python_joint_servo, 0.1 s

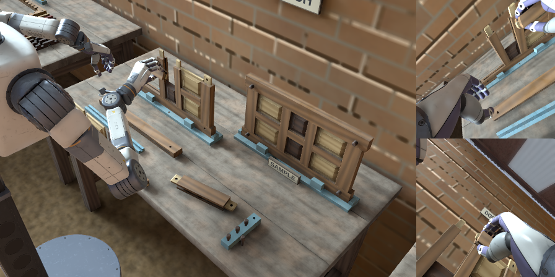R joints 23 13 -60 101 -77 -54 83, 577 36 261, 94 6 -34, 33 14 93, 22, tips 16 27 124, 21 64 125, 4 63 125, -12 60 122, -28 61 110. L joints 54 66 -69 129 39 -71 65, 478 239 208, -1 -2 -100, -100 2 1, 29, tips 15 -25 124, 20 -68 125, 4 -69 126, -12 -69 122, -27 -71 109. Torso joints 740. Base. Camera -210 -1052 1098, 52 54 -66, 72 -69 1
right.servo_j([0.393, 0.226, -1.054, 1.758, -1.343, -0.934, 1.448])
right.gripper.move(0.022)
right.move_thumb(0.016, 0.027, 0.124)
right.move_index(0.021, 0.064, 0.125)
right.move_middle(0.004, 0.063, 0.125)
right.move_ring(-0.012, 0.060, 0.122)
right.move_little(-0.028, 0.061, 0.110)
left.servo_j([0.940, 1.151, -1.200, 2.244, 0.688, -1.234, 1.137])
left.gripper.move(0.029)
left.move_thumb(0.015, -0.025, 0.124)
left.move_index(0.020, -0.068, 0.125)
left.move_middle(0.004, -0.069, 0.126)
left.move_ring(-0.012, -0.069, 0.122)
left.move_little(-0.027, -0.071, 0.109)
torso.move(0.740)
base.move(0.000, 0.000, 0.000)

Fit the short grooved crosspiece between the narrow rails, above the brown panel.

right.servo_j([0.495, 0.165, -1.091, 1.584, -1.560, -0.953, 1.645])
right.gripper.move(0.007)
right.move_thumb(0.016, 0.054, 0.115)
right.move_index(0.020, 0.048, 0.120)
right.move_middle(0.005, 0.058, 0.122)
right.move_ring(-0.012, 0.057, 0.121)
left.servo_j([0.883, 1.246, -1.208, 2.277, 0.636, -1.167, 1.154])
left.move_index(0.021, -0.068, 0.125)
left.move_middle(0.004, -0.068, 0.126)
left.move_ring(-0.012, -0.068, 0.121)
left.move_little(-0.027, -0.070, 0.109)
